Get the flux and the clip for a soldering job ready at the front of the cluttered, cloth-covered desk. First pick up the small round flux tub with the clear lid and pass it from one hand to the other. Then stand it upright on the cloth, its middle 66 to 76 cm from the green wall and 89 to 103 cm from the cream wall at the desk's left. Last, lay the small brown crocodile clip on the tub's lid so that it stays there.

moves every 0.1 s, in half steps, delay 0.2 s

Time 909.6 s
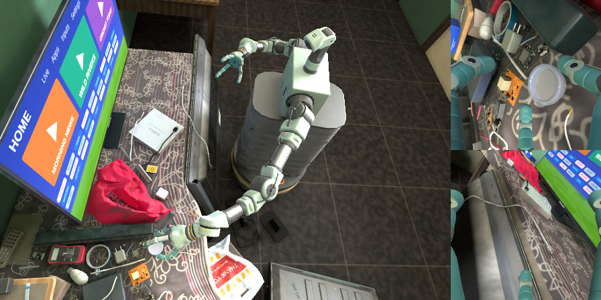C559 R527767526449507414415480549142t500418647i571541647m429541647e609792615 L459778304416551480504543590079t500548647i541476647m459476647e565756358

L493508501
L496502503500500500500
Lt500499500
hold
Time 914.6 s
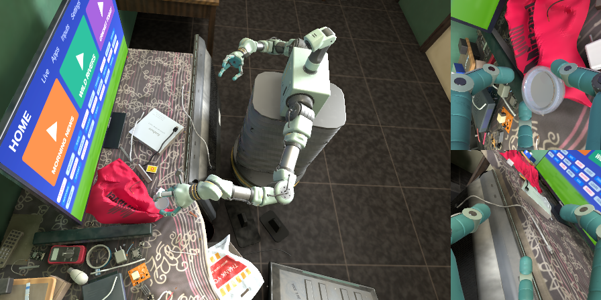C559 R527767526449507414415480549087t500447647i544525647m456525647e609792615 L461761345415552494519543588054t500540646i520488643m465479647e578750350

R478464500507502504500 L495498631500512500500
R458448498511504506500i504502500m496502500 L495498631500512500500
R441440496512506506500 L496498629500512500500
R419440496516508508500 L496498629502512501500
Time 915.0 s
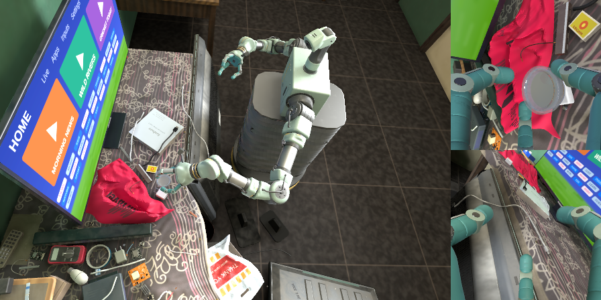C559 R525765526448508415416478549081t500450647i541524647m459524647e605790615 L460761369415552500526543587054t500540646i520488643m465479647e574754353

R399450495519508507500 L496498629502512501500
R384466494520508508500 L497500631500512500500
R378480493520510508500 L497500631500512500500
R378492493520510510500 L497498631500510500500
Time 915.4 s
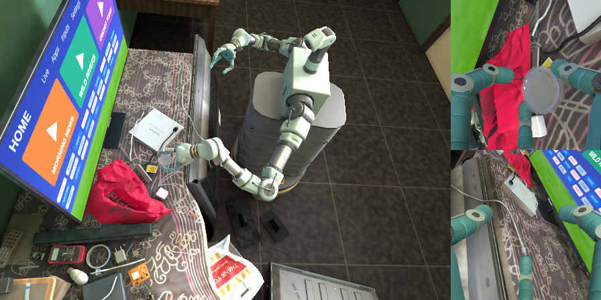C559 R510755525445514418419469550083t500450647i543525647m457525647e587784613 L458761393415552506532542585054t500540646i520488643m465479647e565761359

R379498494520510510500e417474452 L496498629500510500500
R390502495518508509500 L496498629499512502500
R403504495517508507500 L496498629500512500500
R423502496513508505500 L498498630500512500500
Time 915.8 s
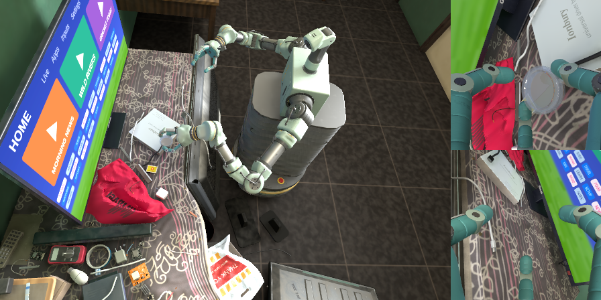C559 R487753524439521423424458549083t500450647i543525647m457525647e570777606 L457762417415552512538542582054t500540646i520488643m465479647e552766370

R443500497509506505500 L498498630500510500500
R469500500505504503500 L497500631500510500500
R488498501 L497500631500512500500
L496498629500512500500
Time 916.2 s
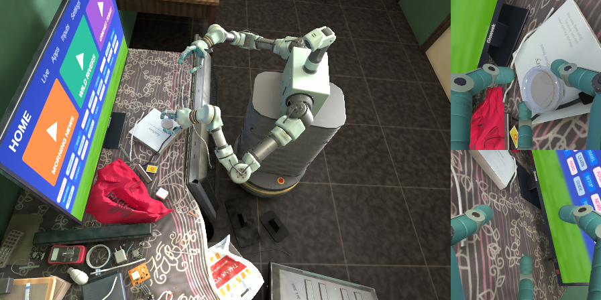C559 R471754523435525428427452548083t500450647i543525647m457525647e560773600 L456762441416552518543543579054t500540646i520488643m465479647e540770384

L498498625501510503500
L496502620502510501500
R503498499 L498508612500510500500
L499524594500508500500
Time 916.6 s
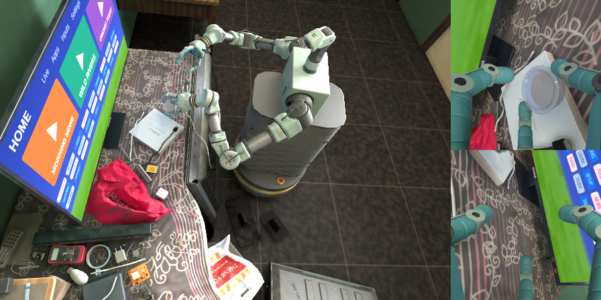C559 R469754523435526429428451548083t500450647i543525647m457525647e559772599 L455763465418552524549543576054t500540646i520488643m465479647e531772401

L500540574499506502500
L499554549
L501558528
L503556513
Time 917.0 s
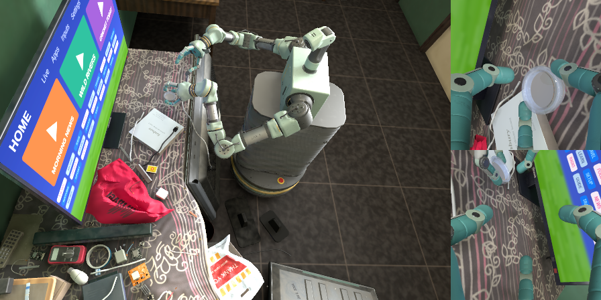C559 R469754523434526429428451549083t500450647i543525647m457525647e559772599 L454767484419552528553543574054t500540646i520488643m465479647e527776415

L503550504
L502538501
L503528499
L503514499
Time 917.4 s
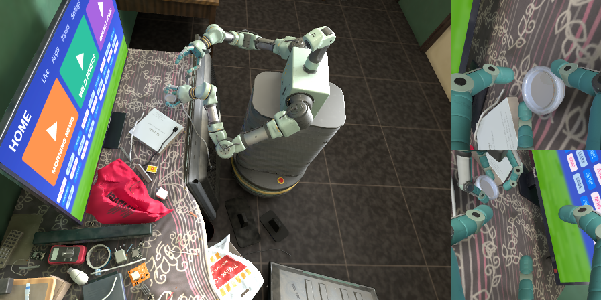C559 R469754523435526429428451549083t500450647i543525647m457525647e559772599 L454778488419552528553543573054t500540646i520488643m465479647e530782417

hold
L501498498
hold
hold
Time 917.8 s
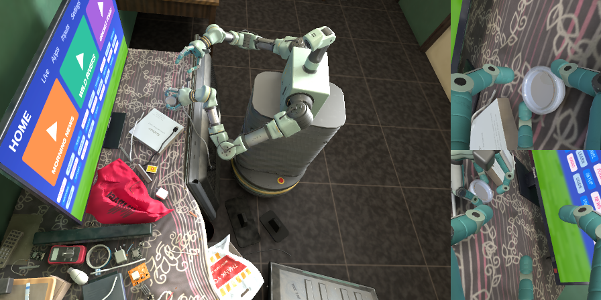C559 R469754523435526429428451549083t500450647i543525647m457525647e559772599 L454782488419551528553543573054t500540646i520488643m465479647e532784417

hold
hold
R504494497 L502496496
hold
L502498496
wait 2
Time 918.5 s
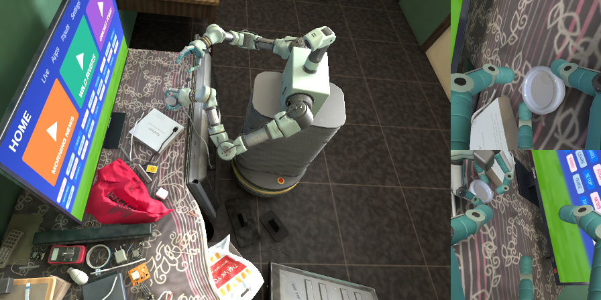C559 R469754523435526429428451549083t500450647i543525647m457525647e559772599 L454782488419551528553543573054t500540646i520488643m465479647e532784417

hold
Lt500491499m508512497
Lt500497500m503504499
Lt500501500i501500500m499500500
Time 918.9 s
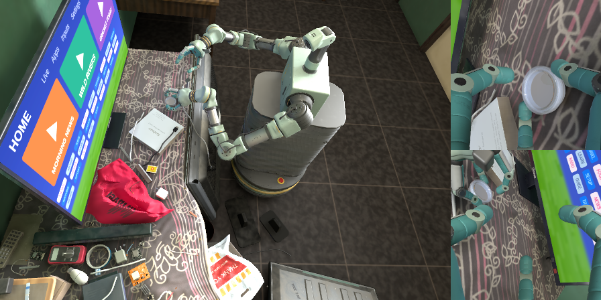C559 R469754523435526429428451549083t500450647i543525647m457525647e559772599 L454782487419551528553543573054t500540646i520488643m465479647e532784416

Lt500502499i502499500m498499500
Lt500503499i503498500m497499500
Lt500504500i504497500m497498500
Lt500509501i517490503m492496500
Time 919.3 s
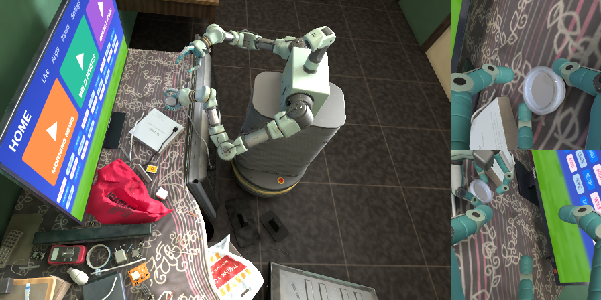C559 R469754523435526429428451549083t500450647i543525647m457525647e559772599 L454782487419551528553543573059t500543646i522487643m463477647e532784416

Lt500506501i518490503m494498500
Lt500503500i515491503m497499500
Li508495501m500501500
L503494499
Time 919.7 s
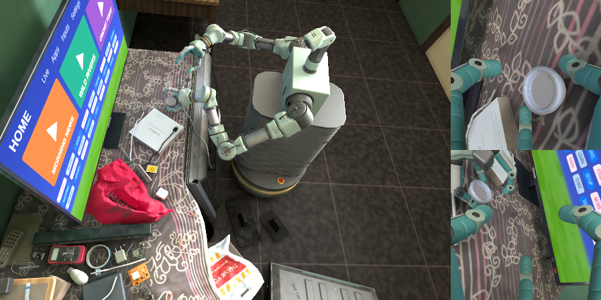C559 R469754523435526429428451549083t500450647i543525647m457525647e559772599 L454782487419551528553543573079t500550647i537479646m457474647e532784416

L509480496i502499500
L516464495e489484494
L523446490i501500500
L531434484501500498500
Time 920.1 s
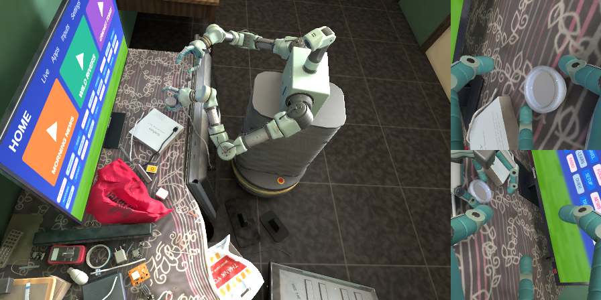C559 R469754523435526429428451549083t500450647i543525647m457525647e559772599 L455781487419551528553543573082t500550646i542476647m457475647e532784416

R503496499 L536418474498500490500
R504498497 L539410464498502483500
R500506487 L539406455494502477500e465410477
R495516470 L540410449494502472500
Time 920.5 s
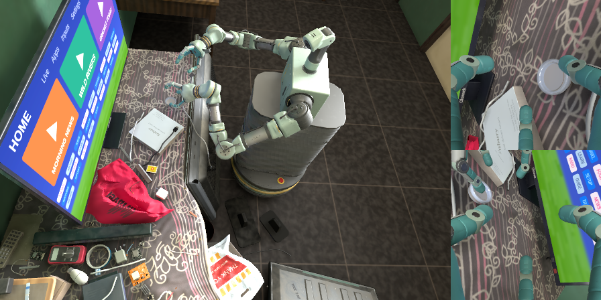C559 R469754523435526429428451549083t500450647i543525647m457525647e559772599 L460768484421554528554542573082t500550646i542476647m457475647e529779415

R491526452 L536418451492502471500
R488532440 L532430456494502472500
R487540430 L526444464496502478500
R486542423e479534437 L521456473498502483500
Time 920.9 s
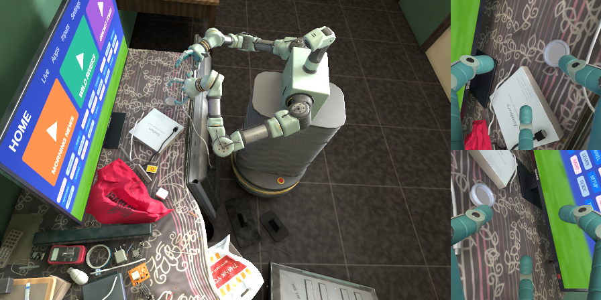C559 R468758516435526429428451549083t500450647i543525647m457525647e557775595 L468752474433569526562534570082t500550646i542476647m457475647e522756407

R485542425 L513474484498502490500
R488538433
R489530447
R494524459
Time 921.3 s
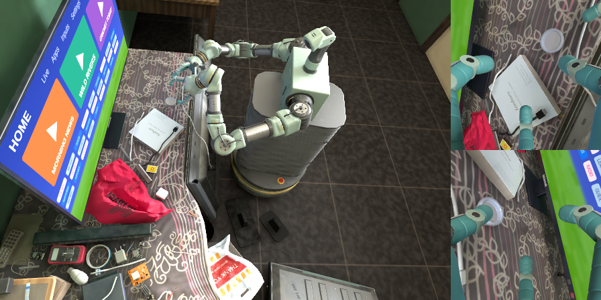C559 R465766504435526429428451548083t500450647i543525647m457525647e554779586 L470747470438574526565530570082t500550646i542476647m457475647e522748404

R497512476 L504496502
hold
L504496502
hold
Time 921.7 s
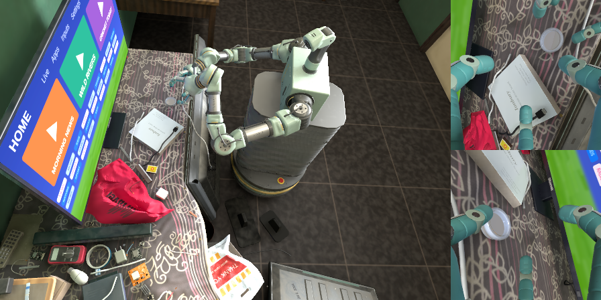C559 R463770497435526429428451549083t500450647i543525647m457525647e552782580 L470747470439574526566530569082t500550646i542476647m457475647e522747403

hold
hold
hold
L503498504
R504496502
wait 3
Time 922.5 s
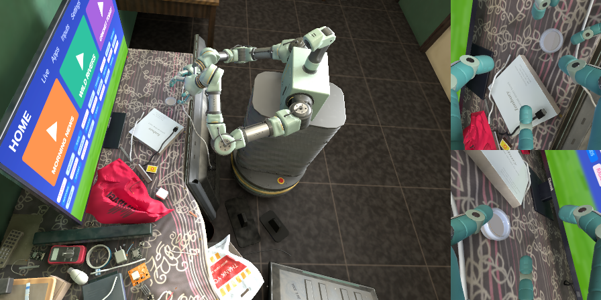C559 R463770497435526429428451549083t500450647i543525647m457525647e552782579 L470747470439574526566530569082t500550646i542476647m457475647e522747404

R494510490
R484524478
R477534470
R474536468
R477534470
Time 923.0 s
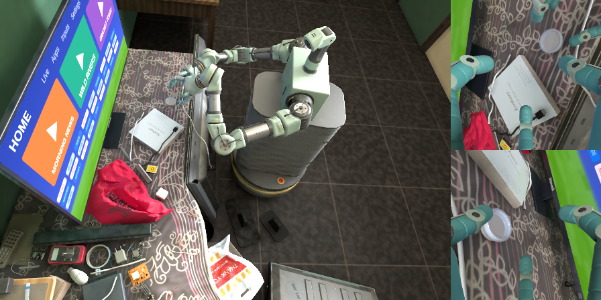C559 R462772495435526429428451548083t500450647i543525647m457525647e552783578 L471747470439574526566530569082t500550646i542476647m457475647e522747404

R480530474
R485522481
R490516484
R496508491
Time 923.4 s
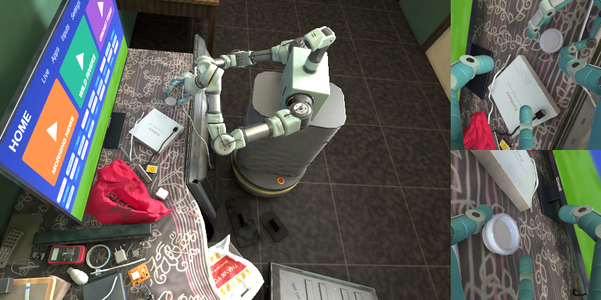C559 R457779490435526429428451548083t500450647i543525647m457525647e550785571 L470747470439574526566530569082t500550646i542476647m457475647e522747404

hold
hold
hold
Rt500508500i493496500m507496500
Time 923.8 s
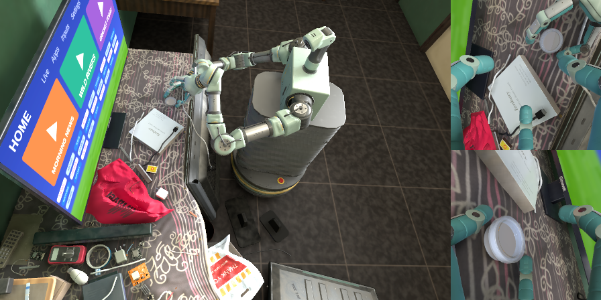C559 R455781487435526429428451549083t500450647i543525647m457525647e549785569 L470747470439574526566530569082t500550646i542476647m457475647e522747404

Rt500512500i490494500m510494500
Rt500512500i490494500m510494500
Rt500504500i497498500m503498500
Rt500503499i497498499m505496499
Rt500507498i492495498m510492497
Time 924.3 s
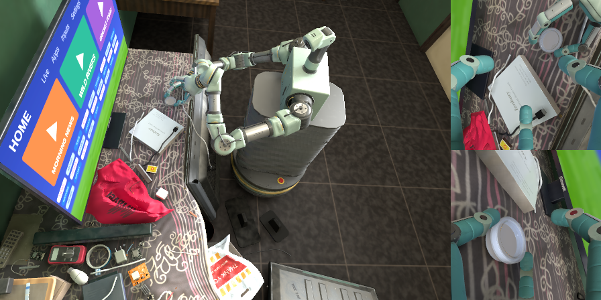C559 R455781487435526429428451548066t500459647i534520647m464522647e549785569 L470747470439574526566530569082t500550646i542476647m457475647e522747404

Rt500510497i489493497m514490496
hold
Rt500514497i491495497m514487496
Rm512485496
